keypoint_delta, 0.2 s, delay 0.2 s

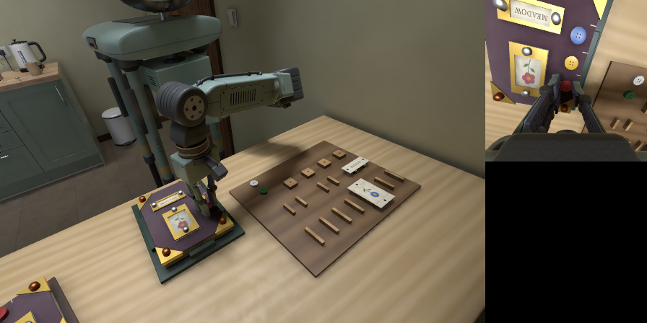R -122 403 408, 0 100 0, 70 0 71, 20. Base. Camera 1324, -6 58 81, 100 10 0

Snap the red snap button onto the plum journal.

R500503500514500514486500486 B500500500
